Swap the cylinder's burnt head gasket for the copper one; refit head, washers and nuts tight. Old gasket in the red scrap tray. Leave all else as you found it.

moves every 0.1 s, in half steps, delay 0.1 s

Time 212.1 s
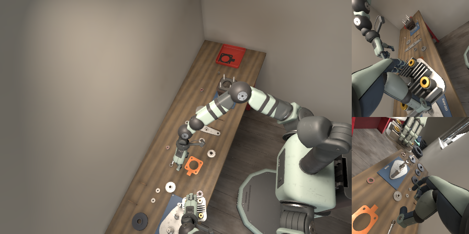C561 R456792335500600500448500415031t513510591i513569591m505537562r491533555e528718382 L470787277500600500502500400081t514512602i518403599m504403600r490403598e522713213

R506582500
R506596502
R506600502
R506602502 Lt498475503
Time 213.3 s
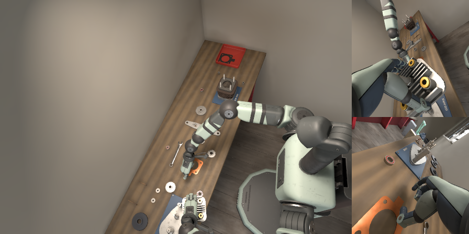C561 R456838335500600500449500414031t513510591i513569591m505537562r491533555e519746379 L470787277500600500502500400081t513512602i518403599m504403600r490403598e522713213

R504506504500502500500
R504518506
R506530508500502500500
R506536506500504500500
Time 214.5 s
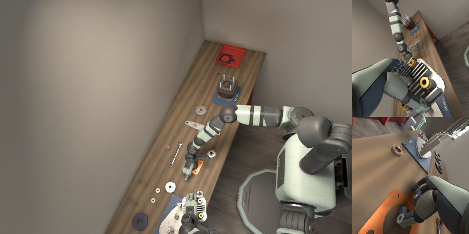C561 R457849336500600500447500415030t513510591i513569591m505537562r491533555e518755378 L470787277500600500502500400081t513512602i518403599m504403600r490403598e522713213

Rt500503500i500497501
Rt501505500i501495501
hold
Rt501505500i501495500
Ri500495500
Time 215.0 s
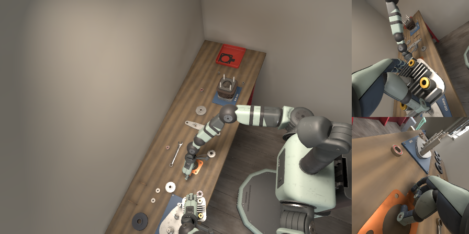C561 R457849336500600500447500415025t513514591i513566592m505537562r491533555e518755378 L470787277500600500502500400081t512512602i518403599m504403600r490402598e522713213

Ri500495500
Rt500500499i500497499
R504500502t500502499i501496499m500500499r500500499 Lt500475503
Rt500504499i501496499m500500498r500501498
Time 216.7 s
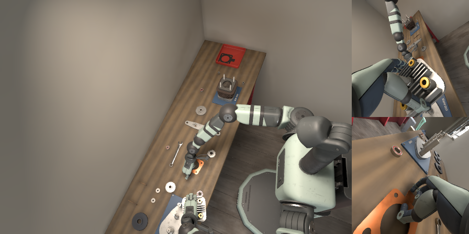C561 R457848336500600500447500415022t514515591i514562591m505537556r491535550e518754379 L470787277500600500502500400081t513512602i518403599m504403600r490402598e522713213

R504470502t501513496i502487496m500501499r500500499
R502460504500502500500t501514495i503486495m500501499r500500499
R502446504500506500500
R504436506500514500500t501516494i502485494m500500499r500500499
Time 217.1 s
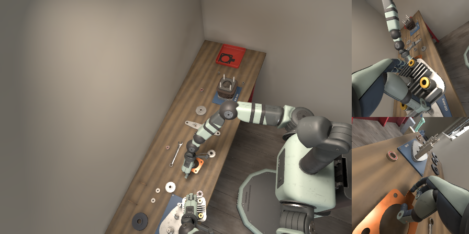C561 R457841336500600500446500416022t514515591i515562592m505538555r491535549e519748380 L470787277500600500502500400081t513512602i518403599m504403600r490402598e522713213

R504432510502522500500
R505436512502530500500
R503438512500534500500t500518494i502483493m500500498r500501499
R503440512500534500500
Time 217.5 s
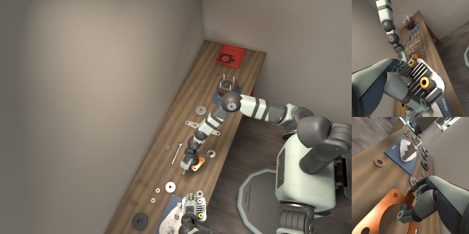C561 R458827338500600500431500427022t514515591i514562592m505537554r491535548e521735383 L470787277500600500502500400081t513512602i518403599m504403600r490402598e522713213

R503440514500536500500
R505442514502536500500e518458505
R505442512502534500500
R505442512500534500500 Lt500476503i499517505
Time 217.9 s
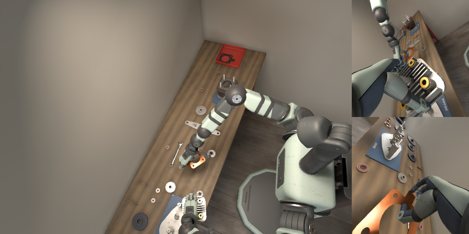C561 R458815340500600500414500448022t514515592i514562592m505537553r491536547e526725385 L470787277500600500502500400081t513512602i518403599m504403600r490402598e522713213

R505440514500536500500
R503440514502536498500
R503442512502536498500
R505444512502534500500
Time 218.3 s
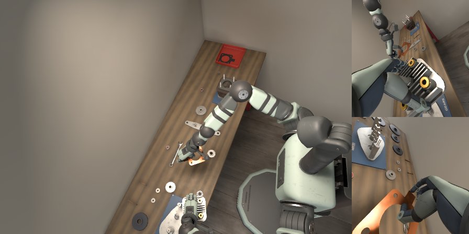C561 R458800343501600500403501476022t514515592i514562592m505537553r491536547e531713382 L470787277500600500502500400081t513512602i518403599m503403600r490403598e522713213

R505446512500532500500
R503454512500526500500
R502468508500518500500
R502482506500512500500
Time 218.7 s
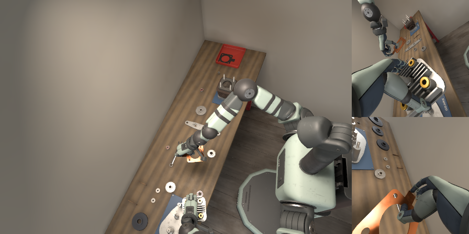C561 R458792344500600500400500494022t514515592i514562592m505537553r491536547e534708380 L470787277500600500502500400081t513512602i518403599m503403600r490403598e522713213

hold
R504496502
hold
hold
B500497497
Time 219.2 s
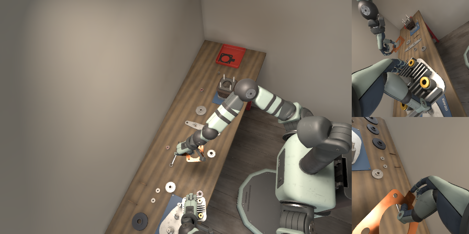C561 R458790345500600500400500498022t514515592i514562592m505537553r491536547e534707379 L470787277500600500502500400081t513512602i518403599m503403600r490403598e522713213

B502489490
B504477478
B505465466
B505454456
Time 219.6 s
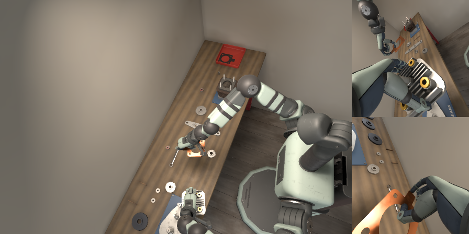C561 R460790356500600500400500502022t514515592i514562592m505537553r491536547e537707386 L469787287500600500498500400081t514512602i518403599m503403600r490403598e520713220

B506446448
Lt498476503i500517505 B507440442
R506496498 L506494496 B507437439
B507435438
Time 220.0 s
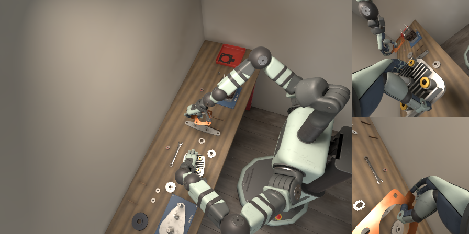C561 R474790403500600499402500518022t514515592i514562592m505537553r491536547e553707416 L472787334500600499481499402081t513512602i518403599m503403600r490403598e511713255

B507437439
B507441442
B506446447
B506454455
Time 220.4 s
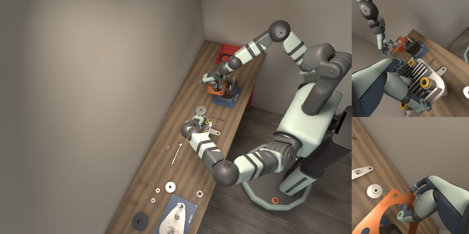C561 R497790450500600499407500536022t514515592i514562592m505537553r491536547e578707449 L483787382500600499464499407081t513512602i518403599m503403600r490403598e507713298

B505464465
R500496492502500500500 B503476476
B501488488
hold
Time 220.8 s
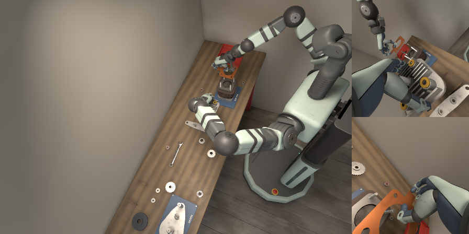C561 R514790474500600499410500544022t514515592i514562592m505537553r491536547e597707467 L493787408499600499455499411081t513512602i518403599m503403600r490403598e509713325

hold
hold
hold
hold
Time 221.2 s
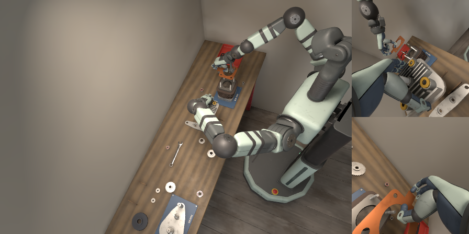C561 R512790471500600500410500544022t514515592i514562592m505537553r491536547e596707467 L491787405500600500455500411081t513512602i518403599m503403600r490403598e509714325

hold
hold
hold
hold
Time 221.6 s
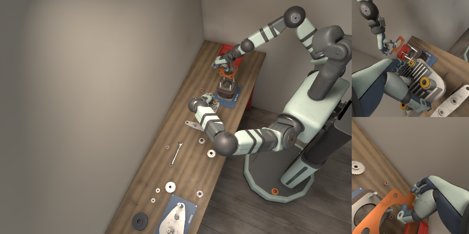C561 R513790473500600500410500544022t514515592i514562592m505537553r491536547e596707467 L492787407500600500455499411081t513512602i518403599m503403600r490403598e509713325

hold
R504504496498500500500
R502512492496498502500
R497522484494496504500
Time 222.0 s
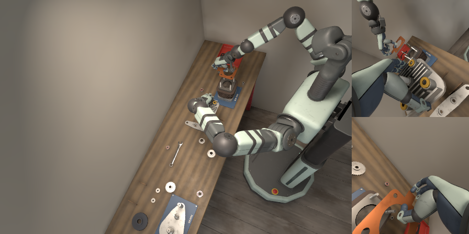C561 R513791472500600499410500544022t514515592i514562592m505537553r491536547e596707467 L492787406500600500455500411081t513512602i518403599m503403600r490403598e509713325

R495528478494496504500
R495532478494496504500
R495530480494496502500
R499524488
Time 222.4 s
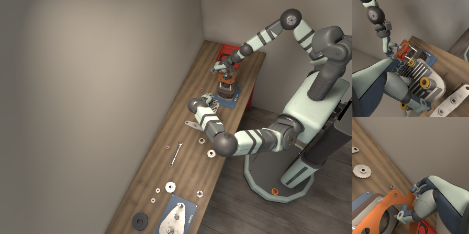C561 R511798467497600495409499541022t514515592i514562592m505537553r491536547e594711468 L492787406500600500455500411081t513512602i518403599m503403600r490403598e509713325

R502514496498498502500
hold
R504500500
hold
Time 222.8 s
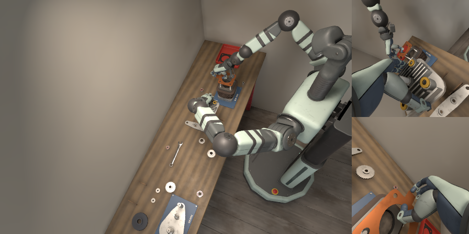C561 R510801466496600494408499540022t514515592i514562592m505537553r491536547e593714469 L492787406500600500455500411081t513512602i518403599m503403600r490403598e509713325

hold
R504500500
R506504502498502498500
R506508502 Lt497476503
R504508502
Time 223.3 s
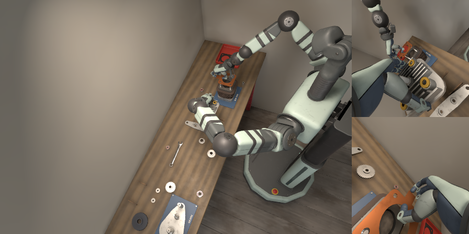C561 R511802466497600493409500541022t514515592i514562592m505537553r491536547e592714469 L492787406500600500455500411081t513512602i518403599m503403600r490403598e509713325

R504508502
R504506500
R504502500
hold
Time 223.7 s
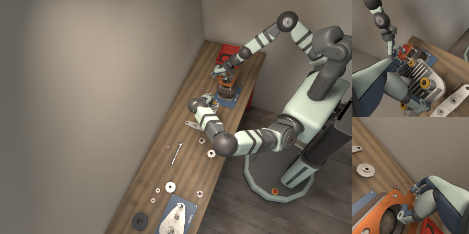C561 R511804467497600493409500541022t514515592i514562592m505537553r491536547e592715470 L492787406500600500455500411081t512512602i518403599m503403600r490402598e509713325

hold
R504502500
R504508500
R504518500498500500500
R504524500t500518493r500500499 Lt500476503i500516505r501504502
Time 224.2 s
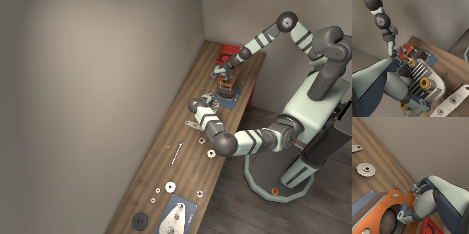C561 R511806467497600493409500541022t514515592i514562592m505537553r491536547e591717470 L492787406500600500455500411081t512512602i518403599m503403600r490402598e509713325

R504528500
R504530498
R504526498 Lr500505502
R504520500498500502500
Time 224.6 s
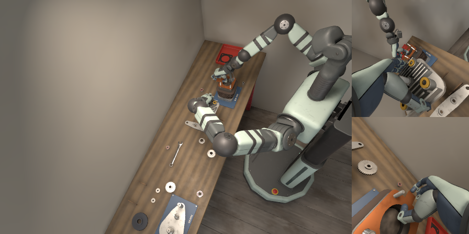C561 R511811467497600492409501541022t513515591i514562592m505537553r491536547e589720471 L492787406500600500455500411081t513512602i518403599m504403600r490402598e509713325

R504512500
R506506500
R504502500
hold
